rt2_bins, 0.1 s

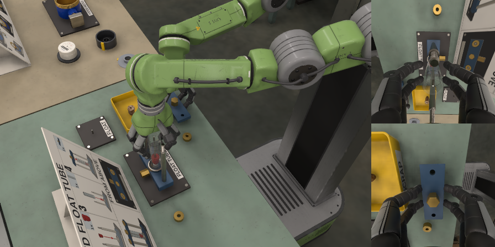R 445 -174 26, 0 1 -100, -100 0 0, 38, tips 19 -27 147, 18 27 146, -18 27 147, -18 -27 146. L 596 2 132, 0 1 -100, 100 0 0, 39, tips 19 28 146, 18 -28 147, -18 -28 147, -18 28 147. Base. Camera 819 531 962, -31 -53 -79, -88 48 2

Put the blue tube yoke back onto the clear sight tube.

0 128 128 138 128 128 128 208 128 128 128 128 128 128 128 128 128 128 128 128 128 128 141 128 128 128 175 128 128 128 128 128 128 128 128 128 128 128 128 128 128 128
